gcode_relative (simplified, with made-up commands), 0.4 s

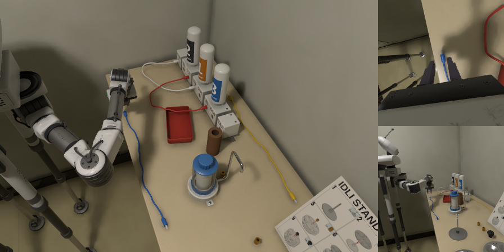R 547 82 83, -3 36 -93, 100 1 -3, 30. Base. Camera 487 -820 968, 25 59 -77, 93 -37 2

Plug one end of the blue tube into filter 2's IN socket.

G91 G1 X0.1 Y4.3 Z-35.7 A0.3 B-0.7 C-0.5 S30.1
